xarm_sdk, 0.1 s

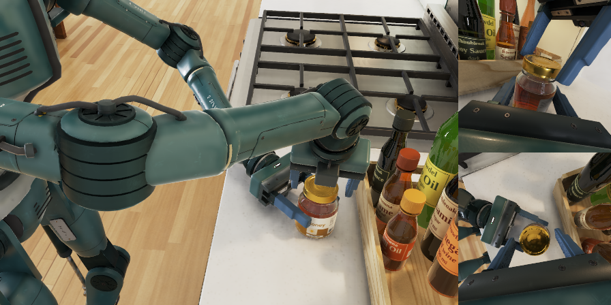R 595 -17 102, 3 34 -94, 100 -10 0, 79. L 596 -20 47, 75 -65 -9, -66 -76 0, 67. Camera 506 -569 595, -10 78 -62, 99 13 1
right.set_servo_cartesian([595.2, -17.4, 102.1, 180.0, -19.9, 84.5])
right.set_gripper_position(612)
left.set_servo_cartesian([596.3, -20.2, 46.5, 178.2, -84.6, -39.2])
left.set_gripper_position(519)

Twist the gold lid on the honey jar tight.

right.set_servo_cartesian([595.0, -16.5, 102.5, 179.9, -19.9, 92.6])
right.set_gripper_position(317)
left.set_servo_cartesian([596.7, -20.3, 46.5, 178.7, -84.5, -39.7])
left.set_gripper_position(443)
